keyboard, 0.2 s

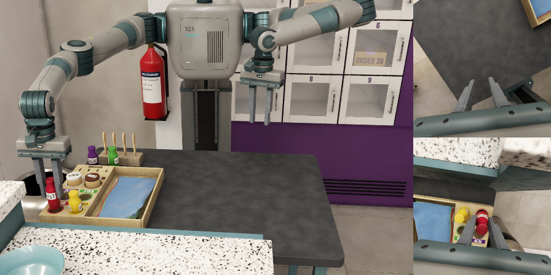R -432 635 1040, 0 100 0, -100 0 10, 32. L 168 532 1311, -1 100 -1, -90 0 44, 38. Base. Camera 731, 0 41 91, 100 1 0

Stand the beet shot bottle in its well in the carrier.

R> f2 s1 x2
